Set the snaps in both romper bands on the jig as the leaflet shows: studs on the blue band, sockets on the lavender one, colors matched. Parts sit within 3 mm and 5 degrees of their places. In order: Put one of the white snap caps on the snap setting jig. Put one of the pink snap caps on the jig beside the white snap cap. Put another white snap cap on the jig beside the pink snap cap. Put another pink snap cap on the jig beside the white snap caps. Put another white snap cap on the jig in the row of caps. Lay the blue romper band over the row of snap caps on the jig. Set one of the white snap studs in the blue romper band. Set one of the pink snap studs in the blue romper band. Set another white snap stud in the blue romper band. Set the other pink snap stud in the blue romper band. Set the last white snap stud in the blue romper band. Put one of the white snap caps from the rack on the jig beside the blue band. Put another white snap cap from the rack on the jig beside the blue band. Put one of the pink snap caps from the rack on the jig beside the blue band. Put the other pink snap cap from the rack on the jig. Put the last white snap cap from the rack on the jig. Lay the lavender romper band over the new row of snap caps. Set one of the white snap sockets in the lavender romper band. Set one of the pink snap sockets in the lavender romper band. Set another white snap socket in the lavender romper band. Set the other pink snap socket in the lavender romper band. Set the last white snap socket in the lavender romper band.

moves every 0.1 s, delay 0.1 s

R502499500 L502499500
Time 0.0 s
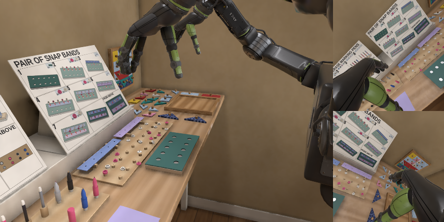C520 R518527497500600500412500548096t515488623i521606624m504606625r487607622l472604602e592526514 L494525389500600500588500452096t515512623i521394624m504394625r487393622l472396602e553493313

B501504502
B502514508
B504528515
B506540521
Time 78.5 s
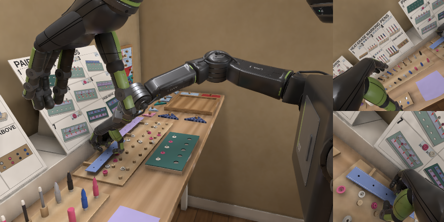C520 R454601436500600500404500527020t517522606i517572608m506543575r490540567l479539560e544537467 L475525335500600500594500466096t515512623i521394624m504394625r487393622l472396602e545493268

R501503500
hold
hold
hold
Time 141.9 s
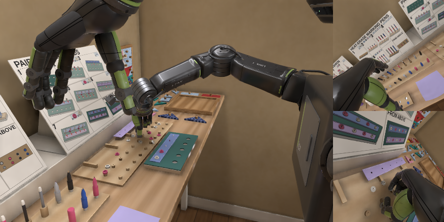C520 R475600467501600499484501599007t517531606i518563608m507543574r490540566l479539560e549533472 L475525335500600500594500466096t515512623i521394624m504394625r487393622l472396602e545493268

R490507515501508501500
R496508508
R500505504
R501501501
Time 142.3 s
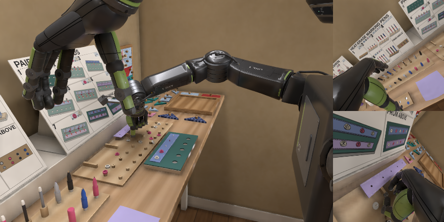C520 R470603473501600500493500600007t517531606i518563608m507543574r490540566l479539560e544537468 L475525335500600500594500466096t515512623i521394624m504394625r487393622l472396602e545493268

hold
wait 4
R501499499
hold
hold
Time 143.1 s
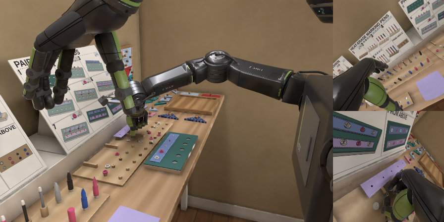C520 R470603473500600500493500600007t517531606i518563608m507543574r490540566l479539560e544537468 L475525335500600500594500466096t515512623i521394624m504394625r487393622l472396602e545493268

hold
R502500501
R502501502
R502502502
R502502502
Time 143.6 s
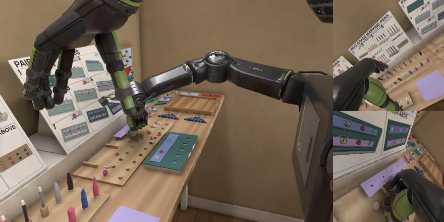C520 R471604473500600500493500600007t517531606i518563608m507543574r490540566l479539560e544537468 L475525335500600500594500466096t515512623i521394624m504394625r487393622l472396602e545493268

R502502501
R501501501
R501501500
R501500500
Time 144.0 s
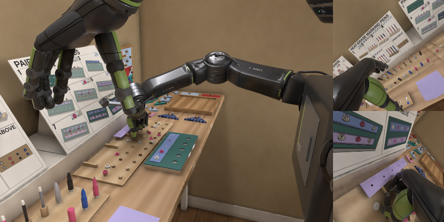C520 R471605474500600500493500600007t517531606i518563608m507543574r490540566l479539560e545538468 L475525335500600500594500466096t515512623i521394624m504394625r487393622l472396602e545493268

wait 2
Rt500505500i500495500
hold
Ri500495500
Rt500502500i501495500
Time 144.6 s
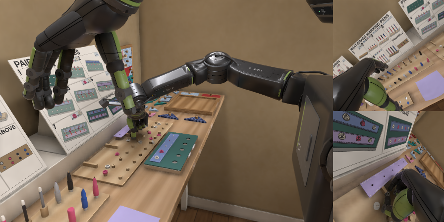C520 R471605474500600500493500600002t517534607i518560608m507543574r490540566l479539560e545538468 L475525335500600500594500466096t515512623i521394624m504394625r487393622l472396602e545493268

Rt500498499i500499499
Rt501500498i501497498m500500498r500500498l500500498
Rm500500497r500500497
R501500500t500503499m500500497l500500497
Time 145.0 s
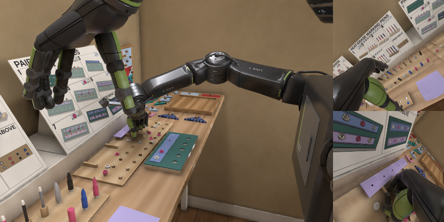C520 R471605474500600500493500600002t517533606i519557607m507543574r490540566l479539559e545538468 L475525335500600500594500466096t515512623i521394624m504394625r487393622l472396602e545493268

R501500500m500500497r500500497
R501501500i500497499m500500497r500500497l500500498
Rm500500497l500501498
Rm500500497r500501498l500501498
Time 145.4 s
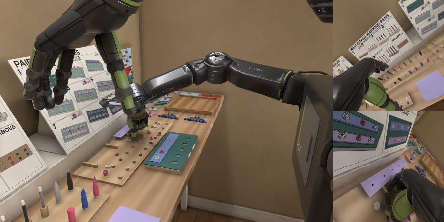C520 R471606474500600500493500600002t518534606i519558607m507543570r490540562l479539556e544538468 L475525335500600500594500466096t515512623i521394624m504394625r487393622l472396602e545493268

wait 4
R501500501
hold
hold
hold
R501496500
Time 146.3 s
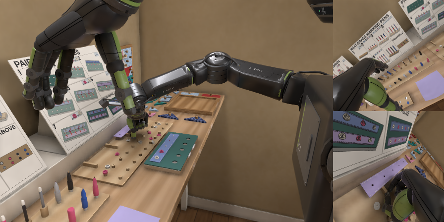C520 R471605474500600500493500600002t517534606i518557608m507543567r490541560l479540554e544538468 L475525335500600500594500466096t515512623i521394624m504394625r487393622l472396602e545493268

R501493500
R501490500
R502489500
R503487499
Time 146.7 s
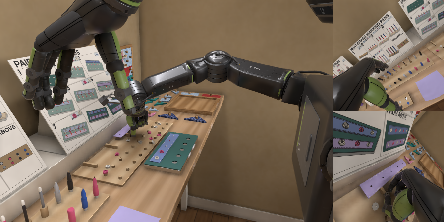C520 R471603473500600500493500600001t517534606i518557608m507543567r490541560l479540554e545537468 L475525335500600500594500466096t515512623i521394624m504394625r487393622l472396602e545493268

R505485498500499500500
R509483495500497500500
R515483492500496500500
R520488488500494500500
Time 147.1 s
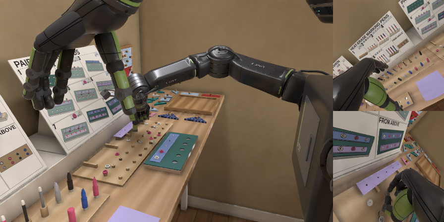C520 R473597472500600500490500600001t517534606i518557608m507543567r490541560l479540554e547533470 L475525335500600500594500466096t515512623i521394624m504394625r487393622l472396602e545493268

R523495484499493500500
R524498481499493500500
R524499480500493500500
R524499481500493500500
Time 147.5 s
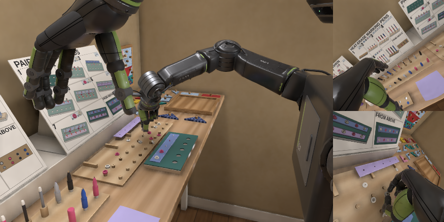C520 R483594464500600500480500598001t517534606i518557608m507543567r490541560l479540554e553529475 L475525335500600500594500466096t515512623i521394624m504394625r487393622l472396602e545493268

R524499482499493500500
R524499482499493500500t501504499m500501499r500500499l500501499
R524500482500493499500
R524501482500492499500
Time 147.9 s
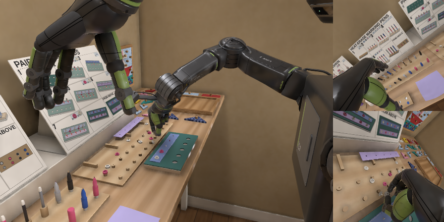C520 R493595456499600500470500595002t518534607i518557608m507544566r490541559l479541554e558527479 L475525335500600500594500466096t515512623i521394624m504394625r487393622l472396602e545493268

R522501483500493500500
R517502488500495500500
R510503494499497500500
R505502498
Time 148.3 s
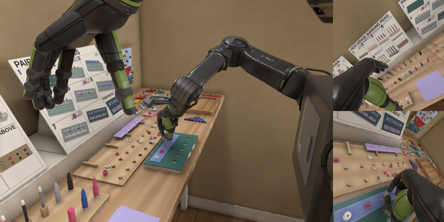C520 R501595449499600500461499592002t518534607i518557608m507544566r490541559l479541553e560526481 L475525335500600500594500466096t515512623i521394624m504394625r487393622l472396602e545493268

hold
R501499500500500499500
hold
hold
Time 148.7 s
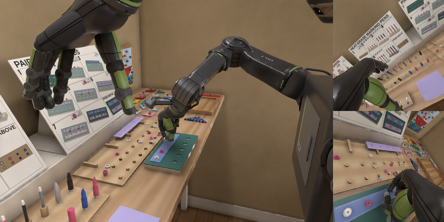C520 R501596449500600499460501592002t518534607i518557608m507544566r490541559l479541553e561527481 L475525335500600500594500466096t515512623i521394624m504394625r487393622l472396602e545493268

R502499500500500501500
R502502501499500504500
R502504501498500506500
R503505501497500507500
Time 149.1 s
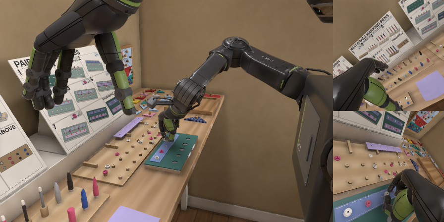C520 R501597449497600499460500592002t518534607i518557608m507544566r490541559l479541553e561527482 L475525335500600500594500466096t515512623i521394624m504394625r487393622l472396602e545493268

R503504501496500508500
R502505500497500508500
R502505500497500507500
R502505500497500507500
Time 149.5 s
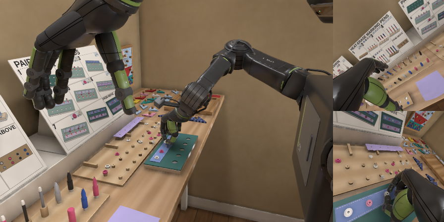C520 R502599449485599494460499592002t518534607i518557608m507544566r490541559l479541553e565530485 L475525335500600500594500466096t515512623i521394624m504394625r487393622l472396602e545493268

R501503501497500507500e508503506
R501502500498500505500
hold
hold
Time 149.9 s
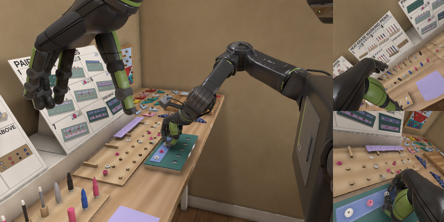C520 R501601449477597491461500592002t518534607i518557608m507544566r490541559l479541553e567531487 L475525335500600500594500466096t515512623i521394624m504394625r487393622l472396602e545494268

hold
hold
R501500500
R501501500
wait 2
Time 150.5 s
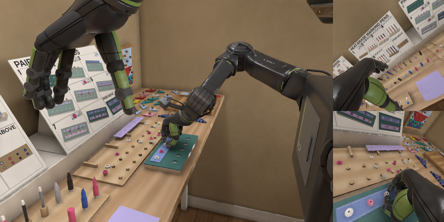C520 R501601449477597491461500592002t518534607i518557608m507544566r490541559l479541553e567532487 L475525335500600500594500466096t515512623i521394624m504394625r487393622l472396602e545494268

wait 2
R502500499
hold
R501501500
R501501500
R501502500
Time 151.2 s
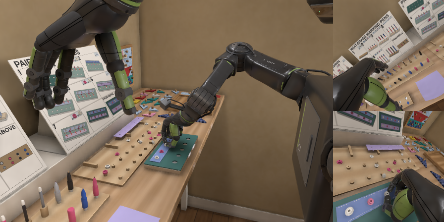C520 R502602449477597491460500592002t518534607i518557608m507544566r490541559l479541553e567532487 L475525335500600500594500466096t515512623i521394624m504394625r487393622l472396602e545494268

hold
R501501500
hold
hold
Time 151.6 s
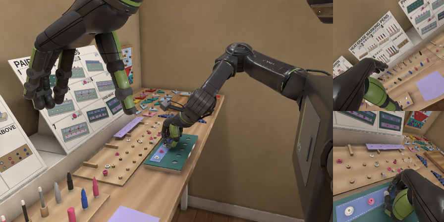C520 R502603449477597491461499592001t518535607i518557608m507544566r490541559l479541553e567532487 L475525335500600500594500466096t515512623i521394624m504394625r487393622l472396602e545494268

R501499500
hold
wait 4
Rt500501499i500498499
Rt501500500i500499500
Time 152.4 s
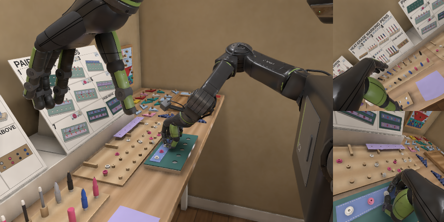C520 R502603449477597491461500592001t518535607i518557608m507544566r490541559l479541553e567532487 L475525335500600500594500466096t515512623i521394624m504394625r487393622l472396602e545494268

Rt500498500i500502500
Rt500496501i500504500
Rt499498500i499505500m500500501r500500501l500500501
Rm500499504r500499503l500499503
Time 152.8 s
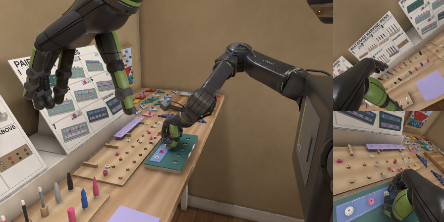C520 R502603449477597491461500592004t518532607i518560608m507544566r490541559l478541553e567532487 L475525335500600500594500466096t515512623i521394624m504394625r487393622l472396602e545494268

hold
Rm500500503r500499503
R501498500m500500503r500500503l501499502
R501496500t500499500
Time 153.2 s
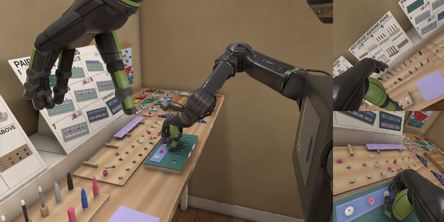C520 R502603449477597491461500592005t517532606i518562608m507543570r490540562l478540556e567532487 L475525335500600500594500466096t515512623i521394624m504394625r487393622l472396602e545494268

R500495500501500497500m499500503r500500502l500499502
R499495500504500491500r500500502l500500502
R498496499506500486500m500500502
R497497498507500485500l500500501
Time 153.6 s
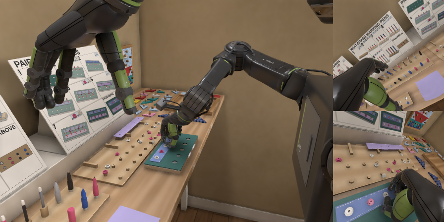C520 R501601449486599494460500592006t517532606i518562608m506543573r490540565l479539559e565531486 L475525335500600500594500466096t515512623i521394624m504394625r487393622l472396602e545494268

R498498499505500488500
hold
hold
hold
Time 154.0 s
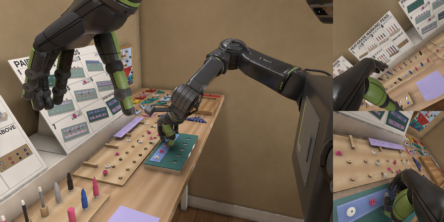C520 R501601449500600500461500592006t517532606i518562608m507543574r490540566l479539559e559529480 L475525335500600500594500466096t515512623i521394624m504394625r487393622l472396602e545494268

hold
Rt500505500i501495500
R501499501
R502499501i501495500
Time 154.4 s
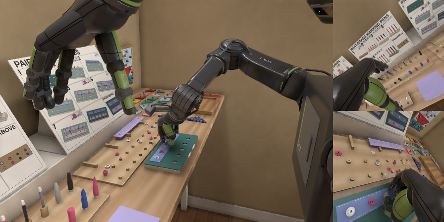C520 R501601449500600500461500592003t517534606i518560608m507543574r490540566l479539559e559529480 L475525335500600500594500466096t515512623i521394624m504394625r487393622l472396602e545494268

Ri500495500
Rt500501500i500495500
R501500500t500501500i500495500
R501501500t500499499i500498499
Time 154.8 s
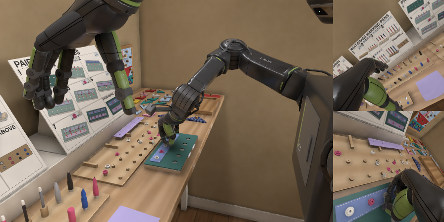C520 R501601449500600500461500592000t517537606i519554608m507543574r490540566l479539559e559529481 L475525335500600500594500466096t515512623i521394624m504394625r487393622l472396602e545494268

R501501500t501502498i501496498m500500498r500500498l500500499
R502501500t501506497i501494497m500500497r500500497l501500497
R502501500i501494497m500500497r500500497
R501501500m500500497r500500497l501501497
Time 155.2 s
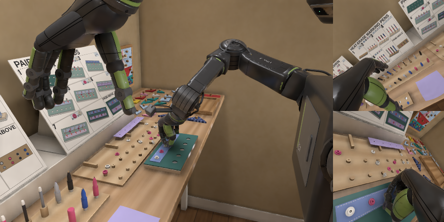C520 R501601449500600500461500592000t518539605i519550607m507543572r490540564l479539558e559529481 L475525335500600500594500466096t515512623i521394624m504394625r487393622l472396602e545494268

Rt500505498m500500497r500500497l501500498
Ri501496498m500500497r500500497l500500498
Rm500500497r500500497l500500498
Rm500500497l500500498
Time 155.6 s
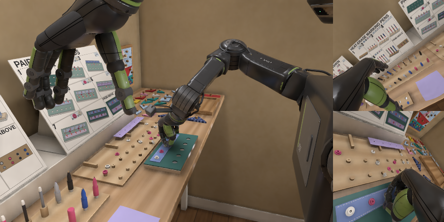C520 R501601449500600500461500592000t518540605i520550606m507543568r490540560l479539555e559529481 L475525335500600500594500466096t515512623i521394624m504394625r487393622l472396602e545494268

Rr500500498
R501498500t500502499i500499499m500500501r500500501l500500501
R500494500500499500500t500496501i499507501m500500505r500500502
R495492499500497500500t500491503i498513502m499500506r500500506l499500504
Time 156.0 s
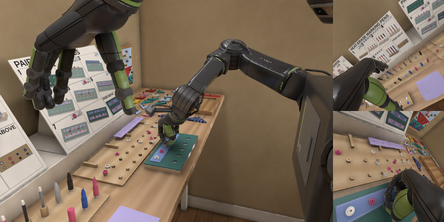C520 R501601449500600500460500592000t518540605i520550606m507543567r490540559l479539554e559529481 L475525335500600500594500466096t515512623i521394624m504394625r487393622l472396602e545494268

R488493497500494500500i498513502m499500506
R480495495500490500500t500494501m500500504r500500505l500500505
R473498494500486500500t500498499
R469499493500485500500
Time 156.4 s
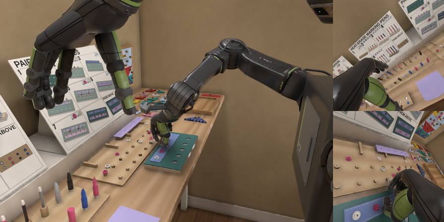C520 R494599447500600500450500587007t518531608i518563608m506543574r490540565l479539559e558528479 L475525335500600500594500466096t515512623i521394624m504394625r487393622l472396602e545494268

R467499492500485501500
R466499492500484501500
R468499493500484500500
R468499493500485501500
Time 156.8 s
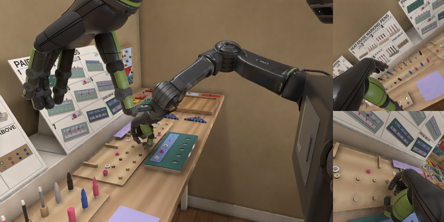C520 R479599444501600500431501572007t518531607i518563608m507543574r490540566l479539560e553530476 L475525335500600500594500466096t515512623i521394624m504394625r487393622l472396602e545494268

R468499492500485501500
R468501492500485501500
R471503493500486501500
R482506496500491501500
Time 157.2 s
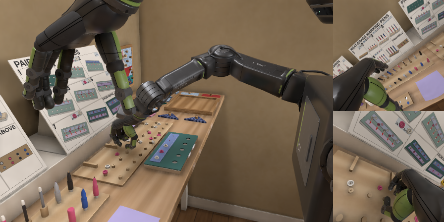C520 R465600441501600501417500555007t518531607i518563608m507543574r490540566l479539560e548533471 L475525335500600500594500466096t515512623i521394624m504394625r487393622l472396602e545494268

R492507498
R499504500499499501500
R501501501
hold
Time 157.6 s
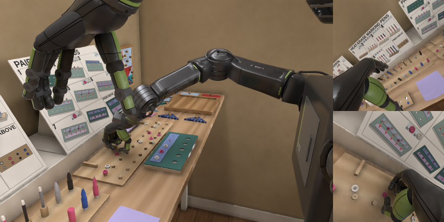C520 R461602440500600500413500550007t518531607i518563608m507543574r490540566l479539560e545535469 L475525335500600500594500466096t515512623i521394624m504394625r487393622l472396602e545494268

hold
hold
R501501500
R501504500
R500505501
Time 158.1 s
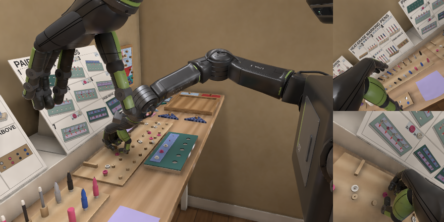C520 R461603440500600500413500550007t518531607i518563608m507543574r490540566l479539560e546536469 L475525335500600500594500466096t515512623i521394624m504394625r487393622l472396602e545494268

R500504501
R501504501
R501504501
hold
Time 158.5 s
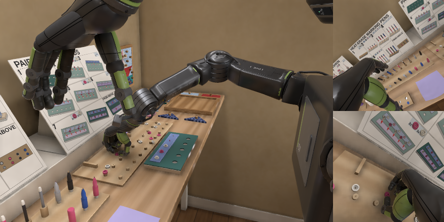C520 R461605440500600500414500550007t518531607i518563608m507543574r490540566l479539560e545537469 L475525335500600500594500466096t515512623i521394624m504394625r487393622l472396602e545494268

hold
Ri499500500
hold
hold
R502500501
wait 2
Rt500504500i500497501
Rt500505500i501495501
hold
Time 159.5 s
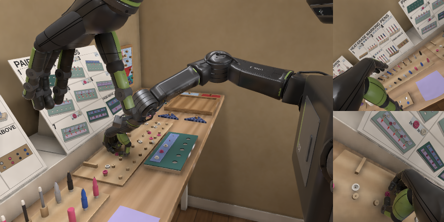C520 R461606440500600500414500550006t518531606i518563608m507543574r490540566l479539560e545537469 L475525335500600500594500466096t515512623i521394624m504394625r487393622l472396602e545494268

Ri501495500
Rt500498500i500499500
Rt500500498i500497498m500500499r500500499l500500499
Rm500500497r500500497l500500497
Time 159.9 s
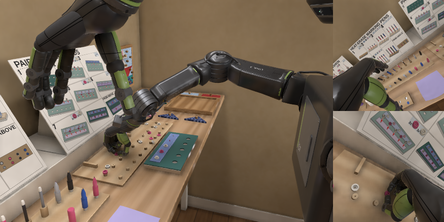C520 R461605440500600500414500550001t518534607i519558608m507543574r490540566l479539560e545537469 L475525335500600500594500466096t515512623i521394624m504394625r487393622l472396602e545494268

Rt500502499i500497499
Rm500500497r500500497
Rm500500497r500500497l500500498
Rt500503499m500500497l500500498
